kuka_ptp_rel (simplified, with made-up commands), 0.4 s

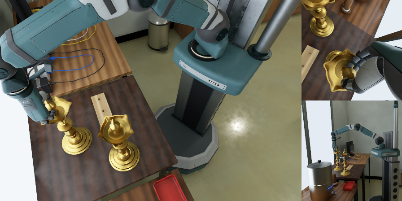R joints 22 49 59 72 -71, 608 -255 301, -40 -45 -80, 53 60 -60, 27, tips 15 26 124, 21 67 125, 4 68 125. Torso joints 697. Base. Camera 670 218 855, -43 -35 -83, -64 77 1

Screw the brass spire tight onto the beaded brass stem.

PTP_REL {A1 2.63, A2 3.06, A3 -5.52, A4 2.64, A5 45.56}
GRIP(12.1)
